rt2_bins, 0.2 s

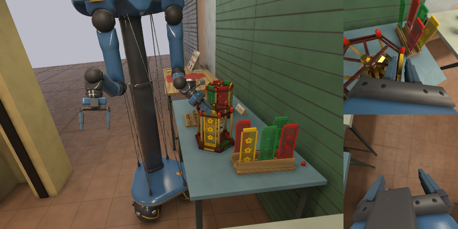R 424 -427 1087, 44 -27 -85, -18 -96 22, 94. L 492 145 1011, 63 40 -66, 54 -84 0, 24. Base. Camera 1218 -481 1447, -80 43 -42, 51 86 -9

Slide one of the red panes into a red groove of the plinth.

0 128 128 128 128 128 128 0 120 123 136 128 128 128 189 128 128 128
